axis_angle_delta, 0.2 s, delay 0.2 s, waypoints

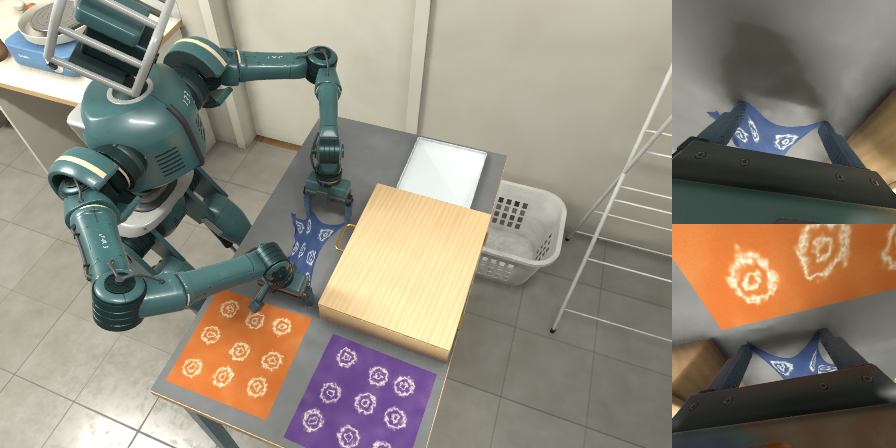R 442 -155 14, 0 19 -98, -100 -2 0, 96. L 430 101 14, 0 -20 -98, 100 2 0, 102. Base. Camera 827 -661 1091, -27 55 -79, 92 38 -5

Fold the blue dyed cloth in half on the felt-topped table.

right position: -0.4 0.2 -2.4; rotation: -0.74 0.58 -0.33 3.0; gripper: 10.3
left position: -0.1 0.1 -2.5; rotation: 0.82 0.55 0.15 3.4; gripper: 9.9
base: -0.1 0.0 0.0
